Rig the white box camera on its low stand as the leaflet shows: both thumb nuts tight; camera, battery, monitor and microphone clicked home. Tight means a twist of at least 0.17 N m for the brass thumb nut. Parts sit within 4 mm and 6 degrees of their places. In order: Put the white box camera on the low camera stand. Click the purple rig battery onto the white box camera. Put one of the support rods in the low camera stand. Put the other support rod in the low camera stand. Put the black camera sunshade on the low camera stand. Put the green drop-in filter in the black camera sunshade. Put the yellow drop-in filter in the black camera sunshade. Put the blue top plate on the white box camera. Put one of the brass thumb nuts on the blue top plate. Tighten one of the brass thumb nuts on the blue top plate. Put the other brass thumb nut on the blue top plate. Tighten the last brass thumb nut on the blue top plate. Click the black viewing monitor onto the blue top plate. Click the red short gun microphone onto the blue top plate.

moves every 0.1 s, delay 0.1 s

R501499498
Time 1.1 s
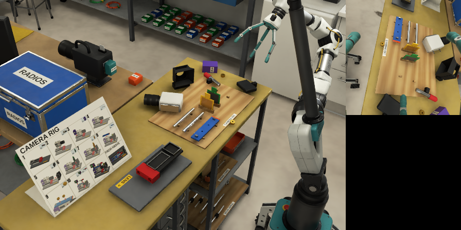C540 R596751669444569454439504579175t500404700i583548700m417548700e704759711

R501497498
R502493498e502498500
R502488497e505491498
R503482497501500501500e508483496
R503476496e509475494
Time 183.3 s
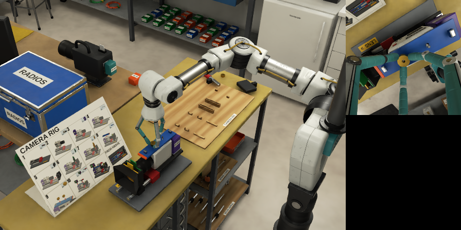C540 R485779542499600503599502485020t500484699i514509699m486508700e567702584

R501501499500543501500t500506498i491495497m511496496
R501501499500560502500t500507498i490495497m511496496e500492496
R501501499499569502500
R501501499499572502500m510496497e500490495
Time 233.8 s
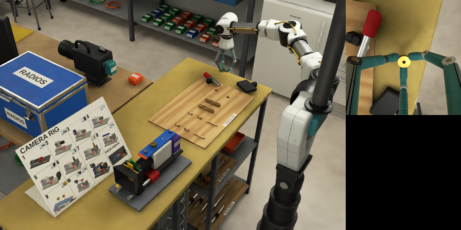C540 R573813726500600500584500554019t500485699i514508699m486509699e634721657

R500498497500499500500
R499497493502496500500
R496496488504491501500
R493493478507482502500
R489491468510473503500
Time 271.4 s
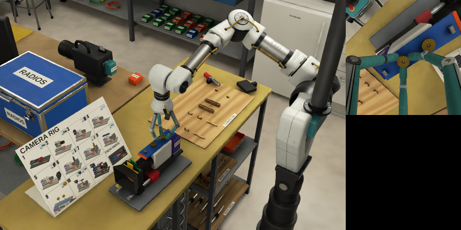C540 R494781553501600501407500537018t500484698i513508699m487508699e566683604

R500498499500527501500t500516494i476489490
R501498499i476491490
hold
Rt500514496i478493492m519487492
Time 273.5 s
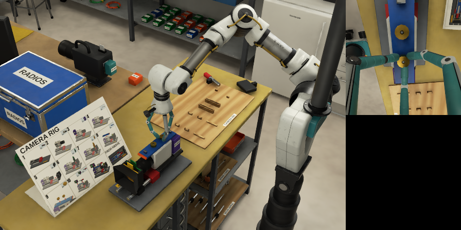C540 R494781553500600501471500596018t500485698i514505699m488510699e567675598

Ri471499490m518478489
hold
R501498499500503500500i470500490m518477489
R501498499500515500500
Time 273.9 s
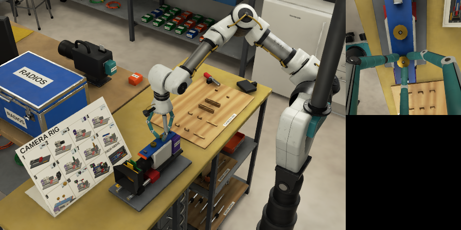C540 R494781553500600500472500596018t500485698i514506699m488510699e567675597

R501498499500526500500
R501498499500525500500i470501490m517477489
R501498499500517500500
hold
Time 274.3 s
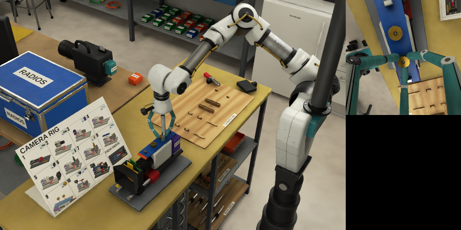C540 R494781553500600500493500600018t500485698i514505699m488510699e567673596

Rm516475489
Ri480491492
Rt500517495i498480496m515479491
R498499499501501501500t500511497i500494499m513493495
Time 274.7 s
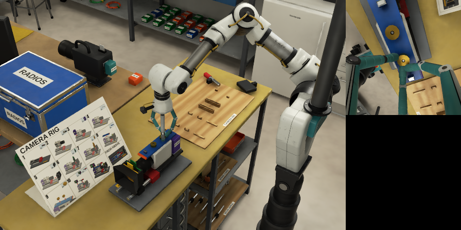C540 R495780553501600500497500600016t500486698i487509691m489492694e568673596

R498499500t500502499i505499502m496508504
R498499500501498501500t500497500i505504502m490511505e499499497
R498499500500484500500t500496500i507504503m490511505e498504503
R499500500500468500500t500496500i507504503m493510503
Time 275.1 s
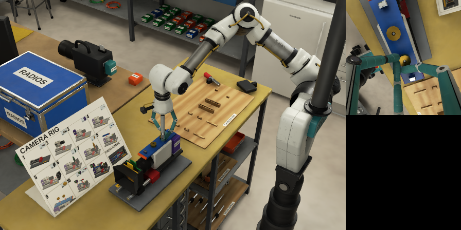C540 R494780553500600501497499600019t500484698i488511691m486494696e568672595

R499500499500455500500t500497500i506503502m498507501
R500500499500449500500t500498500i506503501m500508500
R500500498500447500500t500501500i507503502e497517514
R500500498500449499500
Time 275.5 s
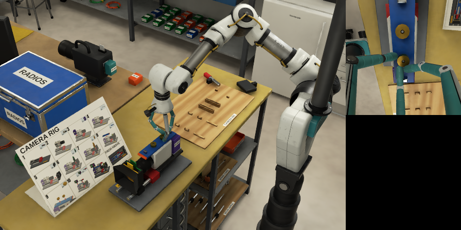C540 R494780553500600500453500588023t500480698i494515692m482506698e567677600

R500499498500463500500
R500499498500478500500
Ri503499501
Rt500499502i517491507m500502502
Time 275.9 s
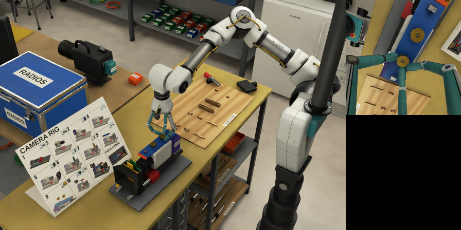C540 R494780553500600500423500564023t500482698i496516693m482507698e566680602

Rt500504502i515490507m505500502
Rt500502500i508490503m504500500
Rt500511496i486486493m516492494
Rt500515494i474487488m520489491
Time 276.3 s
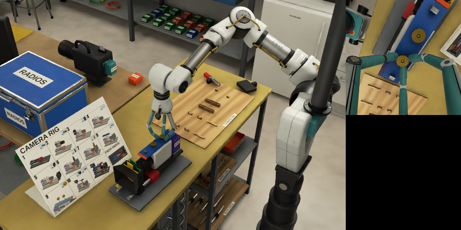C540 R494780553500600500422500563020t500482699i511510700m486508699e566680602

Rt500515494i473487487m520488491
R501499498501503500500t500513495i476488489m517489492
R501499498501518500500t500515495i473486487m520487491
R501499498500535500500t500517494i470485485m523485489
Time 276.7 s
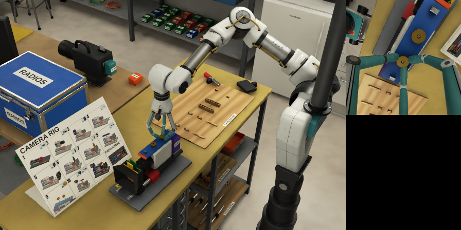C540 R494780553500600501425499566018t500484698i508511699m487509698e566680602

R501499498500549500500t500520493i467484483m526483488e502486488
R501499498500552500500i465485483m524481488
R501499498500540500500i465489483m521479488
R501499498500524500500t501519493i463491483m519477488
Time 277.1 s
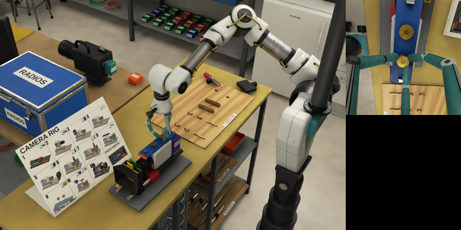C540 R493780553500600501465499594017t500485698i510508699m490513698e567676598

Rt501518493i462492482m520474487
Rt501517494i462494483m520472487
Rt501517494i463495483m519471487
Rt501517494m518470488
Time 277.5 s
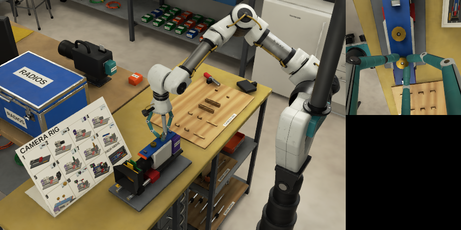C540 R493781553500600500474500597016t500485697i509508698m490514698e567675598

R504498499501501500500
R504498499500506500500t501517494m517469488
R504498499500511500500
R504499499500511500500t501517494m516467487
Rt501517494i462494483m515466487
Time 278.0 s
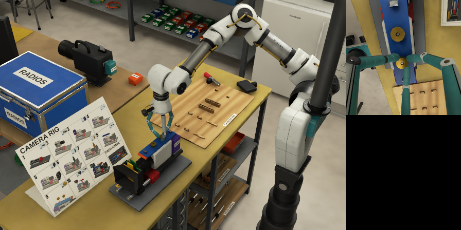C540 R493781553500600501480499598017t500484698i504512697m490513698e567674597

Rt501523491i488476491m515471488
Rt500521493i502482500m528500491
Rt500520493
Rt500517494m522506495
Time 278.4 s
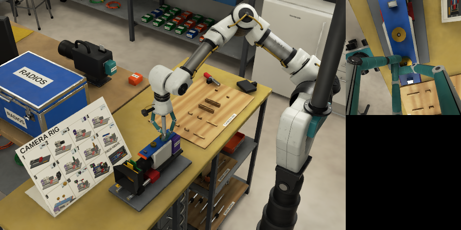C540 R494781552500600500485500599016t500491696i482502689m493486692e567674596

Rt500515495i501489499m519506496
Rt500511498i506492502m514509499
R501499501500500500500t500508498i510494503m511511500
hold
Rt500510497i507492503m513510499
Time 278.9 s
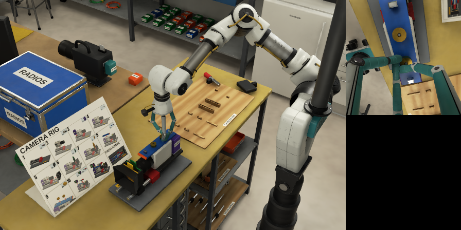C540 R494780551500600500485500599014t500491697i483502690m492487694e567674596

hold
Rt500510497
Rt500511497i503496501m510502498
R500499502t500509497i506498502m508503499
R500496502t500504499i513502505m502506501
R500492502500498500500t500494501i525509508m493511504
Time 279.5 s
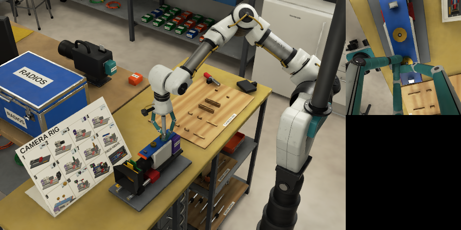C540 R494780551500600500485500599014t500492698i483503691m492488695e567674596

R500488502500497501500t500499501i522507508m495510504
R499489502500492501500t500494501i528509508m493510503
R499493501500486500500t500499500i521503505m502509501
R500496501500480500500t500494500i520501502m499510501
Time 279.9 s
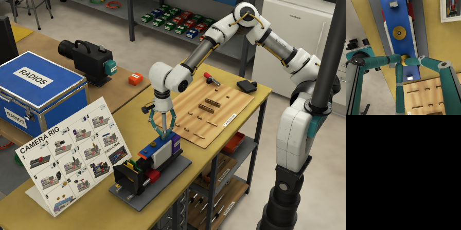C540 R494777552500600500481500598017t500486700i511511700m485500699e568673598

R500498501500477500500t500499500i502497499m501506500
R500499501500476501500t500494500i499500499m495505500e499507507
R500500502501476500500t500498500i495499499m498502500
R500500501501478500500t500493500i502502499m494503500
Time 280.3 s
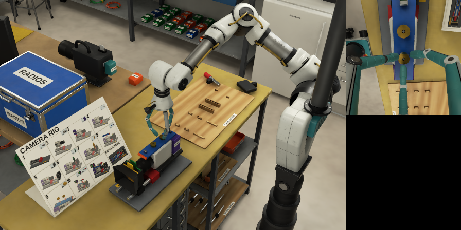C540 R494777553500600500458500591026t500481699i518510700m484509700e568675600

R500499500500481500500m495502500
R499499500500487500500t500496500i503502500m496502500
hold
R500501499500495500500
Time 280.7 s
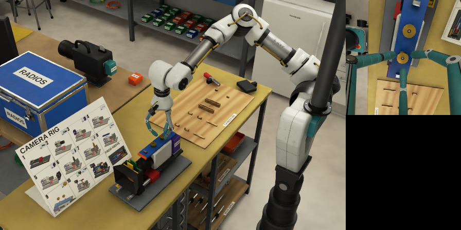C540 R494777554500600500442500581035t500476699i521511699m479512700e568677602

R501503498500494500500m501500500
R501506498500490500500
R501509499500486500500
R500509499501485500500
